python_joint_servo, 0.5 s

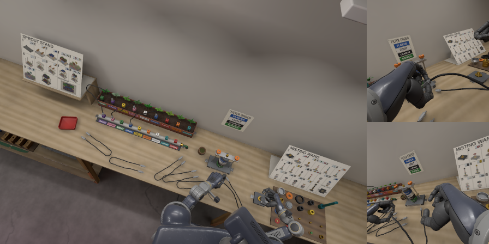R joints 37 10 14 118 67 -105 14, 393 -244 231, 15 83 -53, 98 -17 0, 12, tips 18 28 106, 17 66 108, 6 43 74, -10 40 66, -21 39 59. L joints -9 -9 -15 120 17 -45 9, 419 -28 155, 27 -55 -79, -88 20 -44, 2, tips 17 -35 106, 20 -58 108, 7 -45 62, -10 -43 56, -22 -41 50. Torso joints 568. Base. Camera -75 283 1471, 53 3 -85, 29 -94 15
right.servo_j([0.638, 0.178, 0.240, 2.058, 1.166, -1.838, 0.249])
right.gripper.move(0.012)
right.move_thumb(0.018, 0.028, 0.106)
right.move_index(0.017, 0.066, 0.108)
right.move_middle(0.006, 0.043, 0.074)
right.move_ring(-0.010, 0.040, 0.066)
right.move_little(-0.021, 0.039, 0.059)
left.servo_j([-0.158, -0.150, -0.254, 2.093, 0.290, -0.790, 0.152])
left.gripper.move(0.002)
left.move_thumb(0.017, -0.035, 0.106)
left.move_index(0.020, -0.058, 0.108)
left.move_middle(0.007, -0.045, 0.062)
left.move_ring(-0.010, -0.043, 0.056)
left.move_little(-0.022, -0.041, 0.050)
torso.move(0.568)
base.move(0.000, 0.000, 0.000)

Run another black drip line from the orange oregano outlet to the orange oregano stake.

right.servo_j([0.637, 0.178, 0.240, 2.058, 1.165, -1.837, 0.249])
right.move_middle(0.006, 0.043, 0.073)
right.move_little(-0.021, 0.040, 0.059)
left.servo_j([-0.070, -0.145, -0.227, 2.281, 0.431, -0.834, 0.469])
left.gripper.move(0.000)
left.move_thumb(0.018, -0.045, 0.101)
left.move_index(0.021, -0.048, 0.102)
left.move_middle(0.007, -0.046, 0.062)
left.move_ring(-0.010, -0.043, 0.055)
left.move_little(-0.021, -0.041, 0.051)
